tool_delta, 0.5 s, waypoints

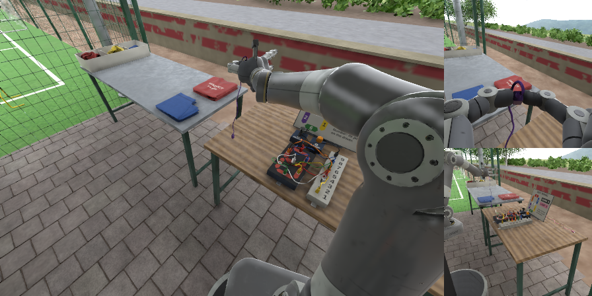R 91 266 751, -17 10 98, 98 -4 18, 7, tips 0 -17 157, 30 125 157, 0 14 160, -30 119 162. Base. Head 17 46. Camera 1568, 0 72 70, 100 0 0

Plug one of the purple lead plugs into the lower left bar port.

R497555500496503501493t500523485i500502499m500464472r500502499 B500500500
